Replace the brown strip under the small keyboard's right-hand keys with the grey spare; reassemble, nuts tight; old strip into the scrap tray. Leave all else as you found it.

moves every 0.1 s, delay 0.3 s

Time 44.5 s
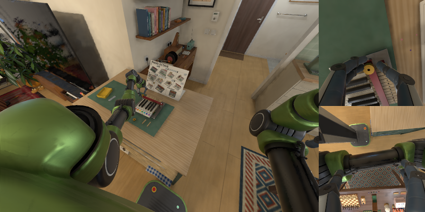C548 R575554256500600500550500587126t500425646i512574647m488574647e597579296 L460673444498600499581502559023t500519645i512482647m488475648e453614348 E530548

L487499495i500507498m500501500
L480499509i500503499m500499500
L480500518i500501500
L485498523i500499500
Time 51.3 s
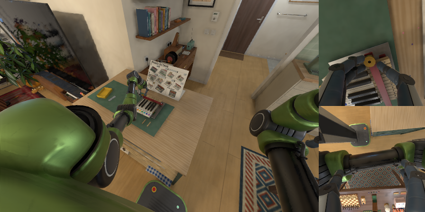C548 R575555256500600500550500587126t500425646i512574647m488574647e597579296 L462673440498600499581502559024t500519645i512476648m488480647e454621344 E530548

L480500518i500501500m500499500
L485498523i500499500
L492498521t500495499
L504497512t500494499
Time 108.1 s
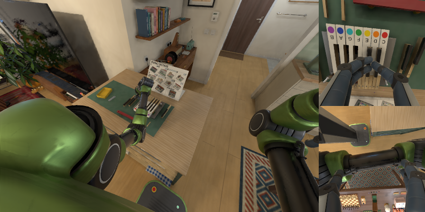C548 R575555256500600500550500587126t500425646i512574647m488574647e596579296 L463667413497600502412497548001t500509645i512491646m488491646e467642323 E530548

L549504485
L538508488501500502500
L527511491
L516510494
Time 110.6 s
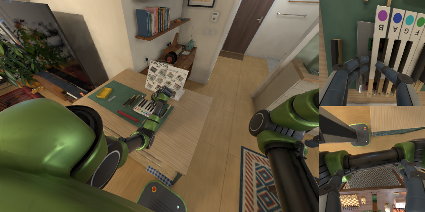C548 R575555256500600500550500587126t500425646i512574647m488574647e596580297 L491679406492600505412491546015t500517646i512485647m488485646e479644317 E530548

Lt500499500i500505500m500504500
Li500505500m500505500
L499500500500501499500t500501500i500502500
L498498500500501498500t500499500m500501500
L498496500499500496500t500496498i500504498m500502498
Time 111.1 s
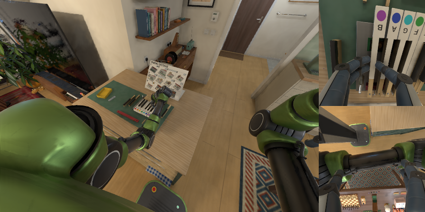C548 R575555256500600500550500587126t500425646i512574647m488574647e596580297 L491679406492600504413491548010t500516645i512489647m488488646e478644317 E530548

L498494500499500495500t500492497i500506497m500505497
L499492499499500496500t500491496i500508496m500507496
L499491499499500497500t500491497m500507497
L500489498
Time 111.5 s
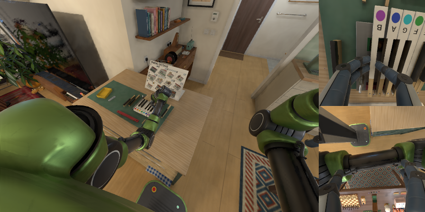C548 R575555256500600500550500587126t500425646i512574647m488574647e596579297 L491679406494600504413493548009t500515645i512489647m488489647e478644317 E530548

L500488499
L500491499
hold
L499498499
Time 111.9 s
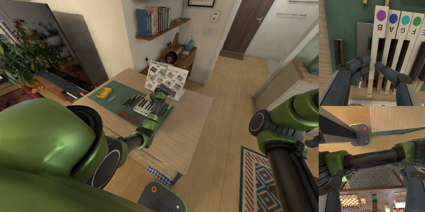C548 R575555256500600500550500587126t500425646i512574647m488574647e596579296 L491676406498600502413497548008t500515645i512490646m488490646e477643318 E530548

hold
hold
L499491499
L497484499
L487481502
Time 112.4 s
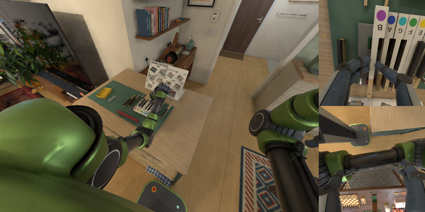C548 R575555256500600500550500587126t500425646i512574647m488574647e596579296 L491674406498600502412497548008t500515645i512490646m488490646e478643318 E530548

L475484505
L462489509
L452493512500500499500
L444496514
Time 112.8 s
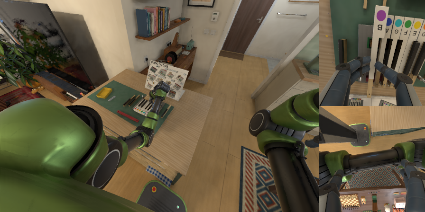C548 R575555256500600500550500587126t500425646i512574647m488574647e596579296 L488670407498600502412497548008t500515645i512490646m488490646e476642320 E530548

L438498515
L435499516500500499500
L434499516
L434499516
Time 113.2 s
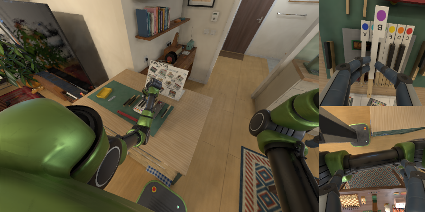C548 R575555256500600500550500587126t500425646i512574647m488574647e596579296 L474668410499600502412498548008t500515645i512490646m488490646e471642322 E530548

L434499516
L434498516
L434498516500500499500
L434499516
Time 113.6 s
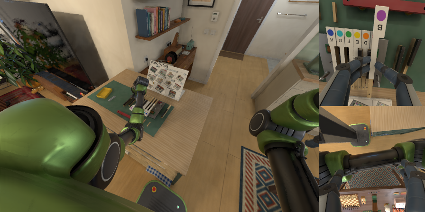C548 R575555256500600500550500587126t500425646i512574647m488574647e596579296 L451668416500600502412499548008t500515645i512490646m488490646e462641325 E530548

L435501516
L439507514
L445514513501499500500
L460525509
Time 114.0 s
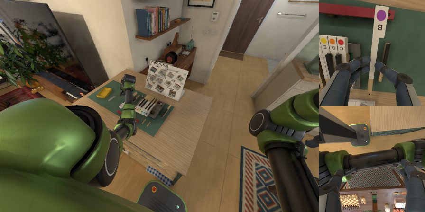C548 R575555256500600500550500587126t500425646i512574647m488574647e596579296 L428668423501600501413501548008t500515645i512490646m488490646e452636331 E530548

L475532505501500500500
L490533501
L497529499
L500522499
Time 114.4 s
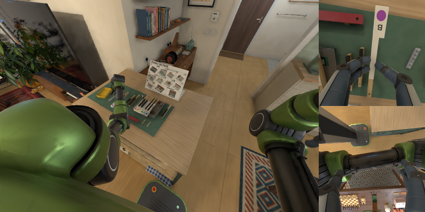C548 R575555256500600500550500587126t500425646i512574647m488574647e597579296 L408674428502600501412501548008t500515645i512490646m488490646e442629335 E530548

L501516498
hold
hold
hold
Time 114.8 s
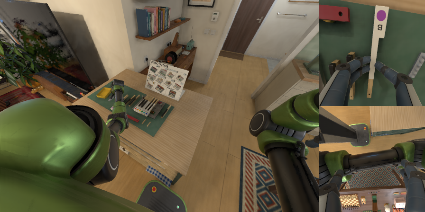C548 R575555256500600500550500587126t500425646i512574647m488574647e597579296 L406684428502600501412501548008t500515645i512490646m488490646e441630335 E530548

hold
L500499499
Lt500494498i500506498m500505498
Lt500498499i500502499m500502499
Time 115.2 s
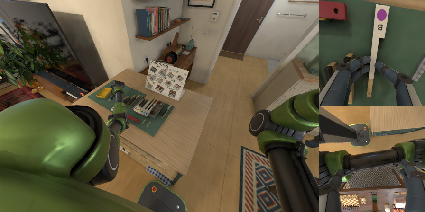C548 R575555256500600500550500587126t500425646i512574647m488574647e597579296 L406686428502600502412501548008t500515645i512490646m488490646e442630335 E530548

Lt500501500i500499500m500499500
Lt500502500i500498500m500498500
Lt500503500i500497500m500497500
Lt500503500i500497500m500497500
Li500497500m500497500
Lt500501500i500496500m500496500
L501498498i500496500
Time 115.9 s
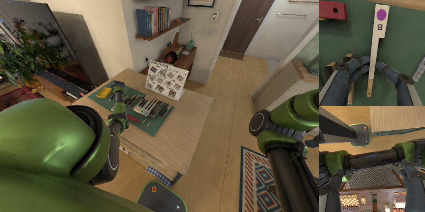C548 R575555256500600500550500587126t500425646i512574647m488574647e597579296 L406686428502600502412501548013t500517645i512487647m488487646e441630335 E530548

L501496498
L501492498
L500485498
L501477498t500500501
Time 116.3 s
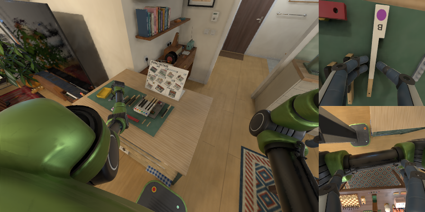C548 R575555256500600500550500587126t500425646i512574647m488574647e597579296 L406686428502600502412501548018t500519645i512483647m488483646e441630335 E530548

L505468498
L512462496
L528464492
L544470488500500501500
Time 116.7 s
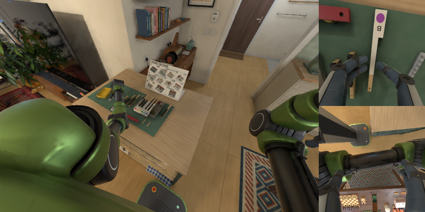C548 R575555256500600500550500587126t500425646i512574647m488574647e597579296 L406681428502600502412501548019t500519645i512482647m488483646e442630335 E530548

L557481485500500502500
L563490483500500502500
L565496482500500502500
L566498482500500502500
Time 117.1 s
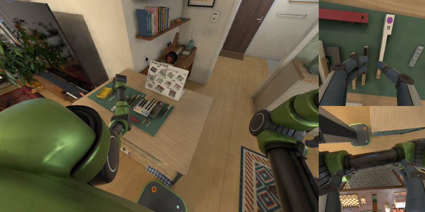C548 R575555256500600500550500587126t500425646i512574647m488574647e597579296 L416669426501600502412500548019t500519646i512482647m488483646e445632334 E530548

L566499483501500502500
L566499483501500502500
L566499483500500502500
L566499482500500502500
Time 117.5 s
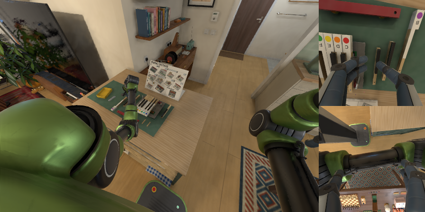C548 R575555256500600500550500587126t500425646i512574647m488574647e596579296 L439668420498600503412497548019t500519646i512482647m488483646e456638328 E530548

L564499483500500502500
L561500483500500502500
L555503485500500502500
L547505487
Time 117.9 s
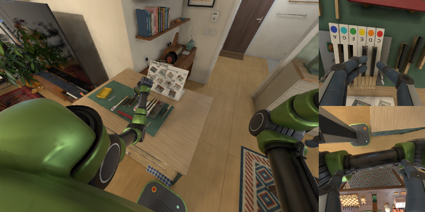C548 R575555256500600500550500587126t500425646i512574647m488574647e596579296 L462668415495600504413494548019t500519646i512482647m488483646e466641324 E530548

L535509490500500501500
L523510493
L512509496
L505504498
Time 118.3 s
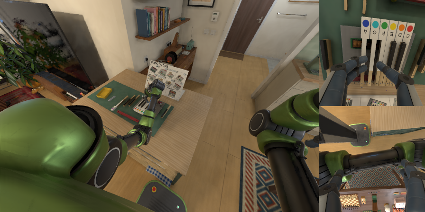C548 R575555256500600500550500587126t500425646i512574647m488574647e596579296 L480669410493600504413492548019t500519646i512482647m488483646e474642321 E530548

hold
hold
L500504499t500497500i500503500m500502500
L500509499t500496499
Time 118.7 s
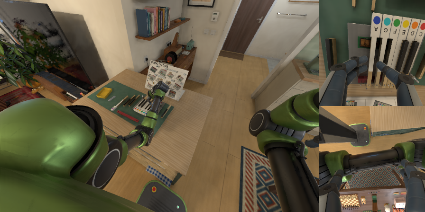C548 R575555256500600500550500587126t500425646i512574647m488574647e596579296 L485672409492600504413491548019t500519646i512482647m488483646e477642320 E530548

L499514499t500498500
L499514499501501500500t500496499i500502500m500502500
L499513499t500501500i500501500m500501500
L500511498t500501500
L500508499500500500500
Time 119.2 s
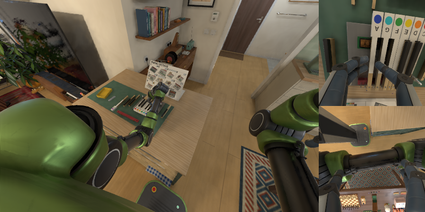C548 R575555256500600500550500587126t500425646i512574647m488574647e596579296 L485675409492600504413492548014t500516645i512484647m488484646e477643320 E530548

L500506499
hold
Lt500502501
hold
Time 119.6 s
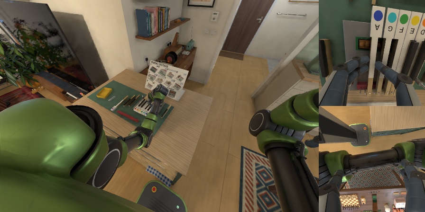C548 R575555256500600500550500587126t500425646i512574647m488574647e596579297 L485679410492600505413491549013t500515645i512485647m488485646e476643319 E530548

hold
Li500505500m500504500
hold
Li500505500m500504500
Li500501500m500504500
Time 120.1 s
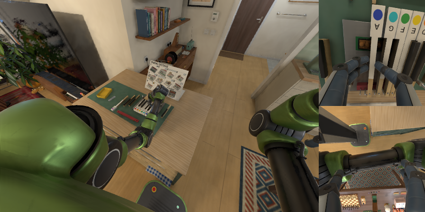C548 R575555256500600500550500587126t500425646i512574647m488574647e596580297 L485679410492600505413491549012t500514645i512485647m488485646e476643319 E530548

Lt500501500i500502499m500501500
Lt500497499i500504498m500502499
Lt500493498i500507497m500505498
Lt500492497i500508497m500506497
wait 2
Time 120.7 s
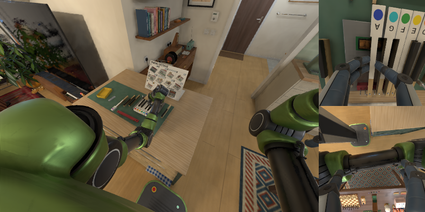C548 R575555256500600500550500587126t500425646i512574647m488574647e596580297 L485679410492600505413491549009t500514644i512489647m488489646e476643319 E530548

hold
L499498499500500498500m500506498
L499496499499500497500
L498495499499500496500
L499493499499499496500
L499491498
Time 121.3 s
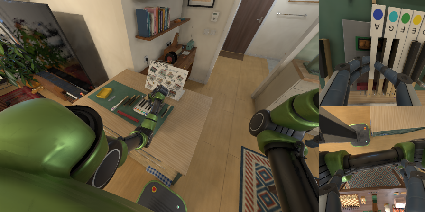C548 R575555256500600500550500587126t500425646i512574647m488574647e596580297 L485679410493600505413491549008t500514644i512489647m488489646e476643319 E530548

L500489498500500498500
L500488499
L500488499
L500488499
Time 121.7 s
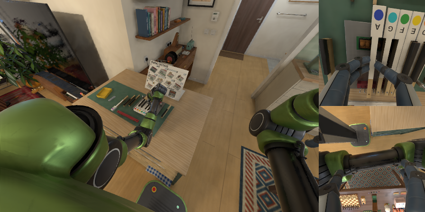C548 R575555256500600500550500587126t500425646i512574647m488574647e596579296 L485677409497600503412496548008t500514644i512489647m488489646e475643319 E530548

L500491499
L500494499
hold
hold
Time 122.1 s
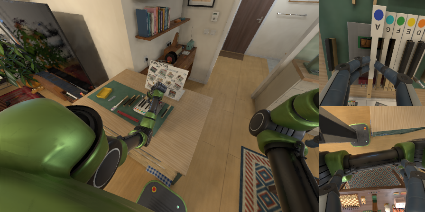C548 R575555256500600500550500587126t500425646i512574647m488574647e596579296 L485674409498600503413497548008t500514644i512489647m488489646e475643320 E530548

hold
L502493497
L506488495499501500500
L515486491499503500500
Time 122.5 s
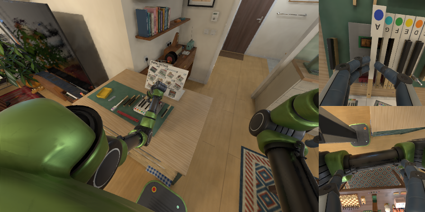C548 R575555256500600500550500587126t500425646i512574647m488574647e596579296 L485673409498600503413497548008t500514644i512489647m488489646e475643320 E530548

L524488486500506500500
L534492481500508499500
L540495476499510499500
L548497473499511499500
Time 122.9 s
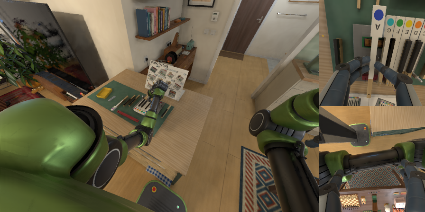C548 R575555256500600500550500587126t500425646i512574647m488574647e596579296 L488669408498600503414497550008t500514644i512489647m488489646e476642320 E530548

L553498470499513499500
L556499468499513499500
L557499467499514499500
L557501467499514499500
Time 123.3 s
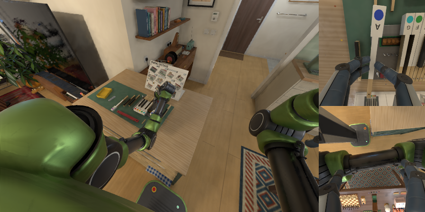C548 R575555256500600500550500587126t500425646i512574647m488574647e596579296 L505668399499600502421498562008t500514644i512489647m488489646e482644315 E530548

L556505468499514499500
L550514471499512499500
L542524476499510499500
L527532484
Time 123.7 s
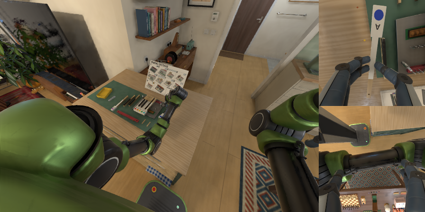C548 R575555256500600500550500587126t500425646i512574647m488574647e596579297 L522668389500600501431499573008t500514644i512489647m488489646e487645310 E530548

L514536492500504499500
L504534497
L500529498
L499522498
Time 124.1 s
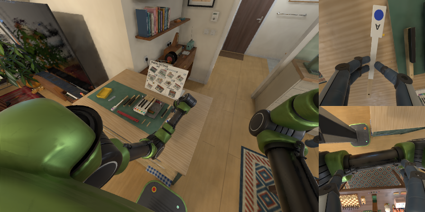C548 R575555256500600500550500587126t500425646i512574647m488574647e596579297 L536677382501600500440500580008t500514644i512489647m488489646e491646306 E530548

L499515499
hold
hold
hold
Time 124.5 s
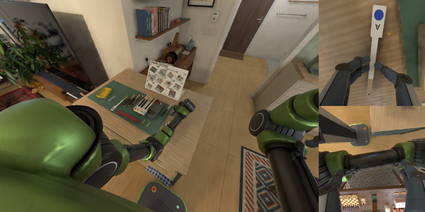C548 R575555256500600500550500587126t500425646i512574647m488574647e596579296 L537687381501600500441501581008t500514644i512489647m488489646e490647303 E530548

L499500499t500495499i500506498m500505498
Lt500498499i500502499m500502499
Lt500501500i500499500m500499500
Lt500502500i500498500m500498500
Lt500503500i500497500m500496500
Li500497500m500497500
Lt500502500i500497500m500497500
Li500496500m500497500
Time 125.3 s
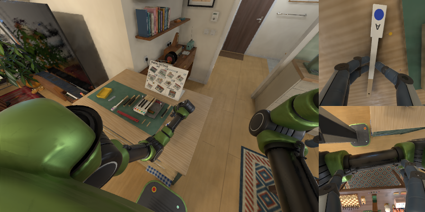C548 R575555256500600500550500587126t500425646i512574647m488574647e596579297 L537688381501600500441500581011t500516644i512487647m488487646e489648303 E530548

L499498499t500501501
L499496499
L500492499t500501501
L500485500
L500478500
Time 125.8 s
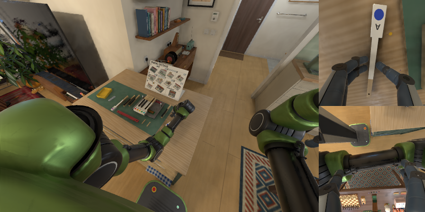C548 R575555256500600500550500587126t500425646i512574647m488574647e596579297 L537688381501600500441500581018t500518645i512483647m488483646e489648303 E530548

L498469500500499500500
L493462502
L481460509500496501500
L467464517501493501500
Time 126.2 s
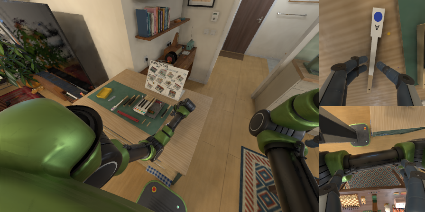C548 R575555256500600500550500587126t500425646i512574647m488574647e596579297 L537684381501600501441500581019t500519646i512482647m488482646e490647304 E530548

L453475525501490502500
L446486529502488502500
L442495530501488503500
L441498530502488502500
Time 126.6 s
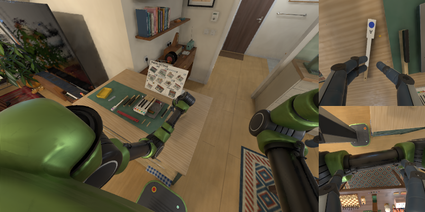C548 R575555256500600500550500587126t500425646i512574647m488574647e596579297 L530670385501600501436499577020t500519646i512482647m488482646e489645308 E530548

L441499531502488503500
L441499531502487503500
L443500530502488503500
L446500528502488502500
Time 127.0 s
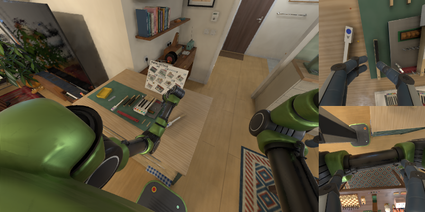C548 R575555256500600500550500587126t500425646i512574647m488574647e596579296 L512668394498600502427497569020t500519646i512482647m488482646e485645312 E530548

L452502525501490502500
L459504521501491502500
L469508516501493502500
L478511510
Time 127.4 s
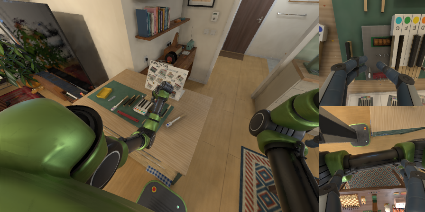C548 R575555256500600500550500587126t500425646i512574647m488574647e596579296 L490668407495600504417493555020t500519646i512482647m488482646e477643319 E530548

L488509505501498501500
hold
hold
hold
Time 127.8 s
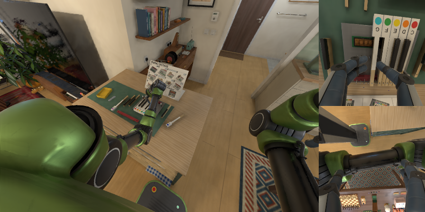C548 R575555256500600500550500587126t500425646i512574647m488574647e596579296 L480671412493600504413492549020t500519646i512482647m488482646e475641322 E530548

L501504499t500497500i500503500m500503500
L500509499t500497499i500503499m500502500
L500513498t500498500i500503500m500502500
L500514498t500497499i500503499m500502499
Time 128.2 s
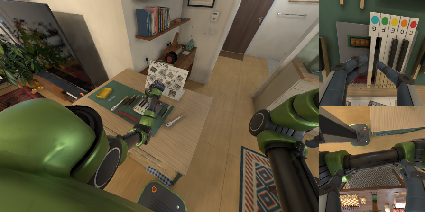C548 R575555256500600500550500587126t500425646i512574647m488574647e596579296 L479672413492600504413491549019t500519646i512482647m488483646e474642322 E530548

L500513498t500501500i500499500m500499500
L500510499t500500501i500500501m500501500
L500507499t500501501i500499501m500500501
L500506499
